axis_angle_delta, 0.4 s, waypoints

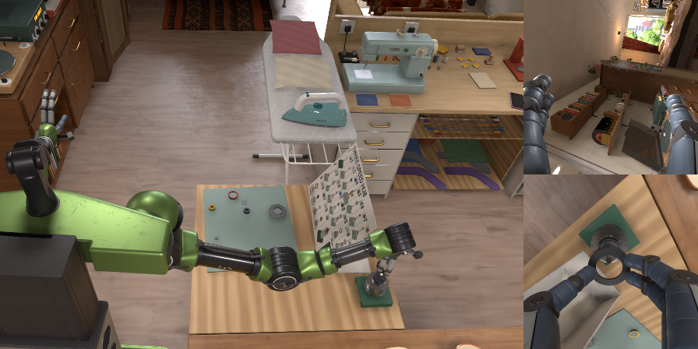R 249 -908 939, 0 0 -100, -90 44 0, 32, tips 0 -26 145, 12 24 146, -12 24 146. L 643 220 1176, 95 0 32, 32 0 -95, 126, tips 0 75 145, 12 -74 147, -12 -74 147. Base. Camera -622 -440 2203, 70 -3 -71, 3 -100 7

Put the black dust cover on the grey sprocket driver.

right position: 0.0 0.0 -3.7; rotation: -0.58 0.04 -0.81 0.6; gripper: 1.7; thumb: 0.0 0.5 -0.1; index: 0.0 -0.3 -0.1; middle: 0.0 -0.4 -0.1
left position: 0.0 0.0 0.0; rotation: -1.00 -0.03 -0.02 0.1
base: 0.0 0.0 0.0
